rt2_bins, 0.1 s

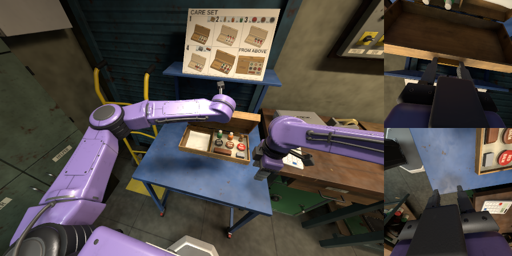R 422 -151 967, 0 0 -100, 100 1 0, 44. L 649 28 1053, 82 1 -57, -2 100 0, 50. Base. Camera 130 22 1412, 69 20 -69, 27 -96 0

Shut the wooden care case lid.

0 128 128 128 128 128 128 136 125 128 127 128 126 130 148 128 128 128
